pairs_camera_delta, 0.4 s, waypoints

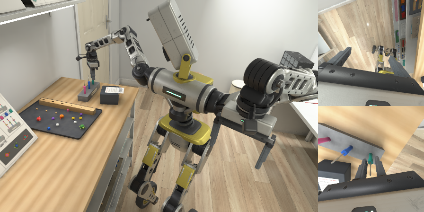R -449 -195 1494, -10 85 52, -47 -50 73, 23. L 193 116 559, -10 85 52, -81 -37 46, 110. Base. Camera 742, 10 -85 -52

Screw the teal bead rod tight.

R: position x=+0 y=+0 z=+1 rotation rx=+5.2 ry=-43.4 rz=-26.6 | L: position x=+0 y=+0 z=+0 | base forward=+0 left=+0 turn_left=+0.0
